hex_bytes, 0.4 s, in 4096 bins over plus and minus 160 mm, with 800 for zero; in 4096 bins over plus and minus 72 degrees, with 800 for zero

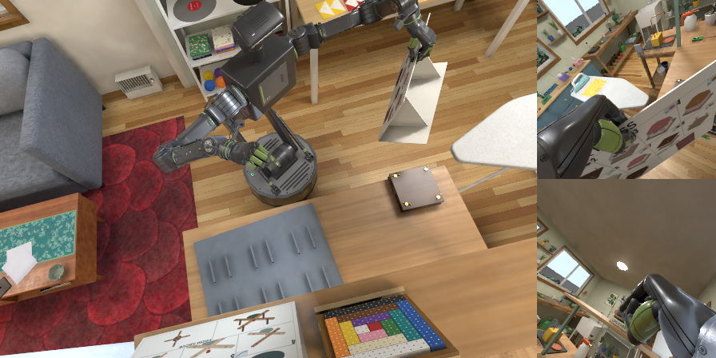R -94 845 419, 81 35 -46, 29 -94 -18, 0, tips 21 44 80, 17 48 125, 6 44 74, -10 40 67, -22 38 60. L 417 976 882, -6 99 -13, -89 1 47, 0, tips 16 -35 124, 22 -48 125, 5 -47 124, -12 -46 121, -28 -48 109. Base. Camera 2226, -12 91 40, 99 14 0

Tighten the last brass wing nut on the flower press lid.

7E97F87EC800800800FFF8008008008008008008008008008008008008008008008178137F7800800800FFF8008008008008008008008008008008008008008008008758B37B8
